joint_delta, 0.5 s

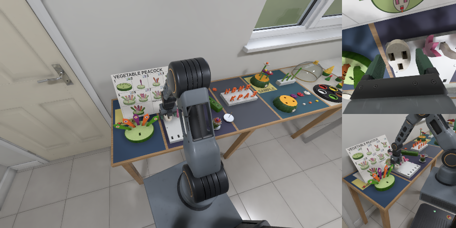R joints 7 35 113 0 24 1, 502 -56 824, 14 -2 -99, -14 -99 0, 74. Torso joints 474. Base. Head -24 52. Camera 9 136 1496, 57 -25 -78, -40 -92 0

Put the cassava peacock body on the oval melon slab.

R500530490500480500478 B500500500 E501500
